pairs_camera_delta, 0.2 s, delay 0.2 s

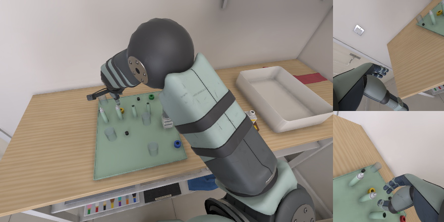R -208 -48 656, 0 66 75, -38 -69 61, 25, tips 12 21 104, 20 58 105, 5 58 105, -8 34 55. L -493 199 350, 0 66 75, 54 63 -56, 81, tips 13 10 103, 18 -89 104, 3 -89 105, -11 -90 102. Base. Head -33 48. Camera 598, 0 -66 -75

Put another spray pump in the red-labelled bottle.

R: position x=-10 y=+5 z=+6 rotation rx=+0.0 ry=-0.7 rz=-0.1 thumb thumb_x=+0 thumb_y=+0 thumb_z=+0 index index_x=+0 index_y=-1 index_z=+0 middle middle_x=+0 middle_y=+1 middle_z=+0 ring ring_x=+0 ring_y=+0 ring_z=+0 | L: position x=+0 y=+0 z=+0 | base forward=+0 left=+0 turn_left=+0.0
